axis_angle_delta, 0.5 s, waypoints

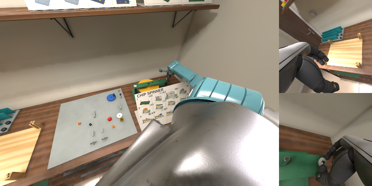R 324 -738 150, 0 1 -100, 34 -94 -1, 9, tips 17 30 107, 18 62 108, 6 45 64. L 412 401 463, 0 0 -100, -97 -26 0, 60, tips 15 -9 125, 23 -84 126, 7 -85 126. Base. Head -49 48. Camera 74 -59 704, 45 -51 -74, -75 -66 0

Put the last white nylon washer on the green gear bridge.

right position: 0.0 0.0 -0.8; rotation: -0.88 -0.14 0.46 0.1; gripper: 0.5; thumb: -0.1 0.2 -0.1; index: 0.1 -0.4 -0.2; middle: 0.0 0.0 0.0
left position: 0.0 0.0 0.0; gripper: 6.0; thumb: 0.0 0.0 0.0; index: 0.0 0.0 0.0; middle: 0.0 0.0 0.0
